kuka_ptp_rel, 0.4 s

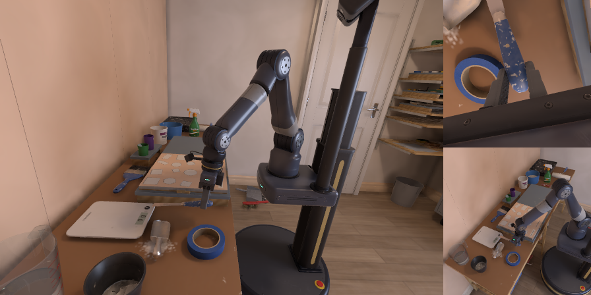R joints -42 39 89 -1 43 49, 427 323 78, 12 10 -99, -11 -99 -11, 27. Torso joints 433. Base. Camera 410 901 484, -4 -94 -34, -100 2 7

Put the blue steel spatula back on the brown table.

PTP_REL {A1 3.45, A2 4.70, A3 -13.52, A4 12.34, A5 8.74, A6 3.20}
GRIP(0.1)
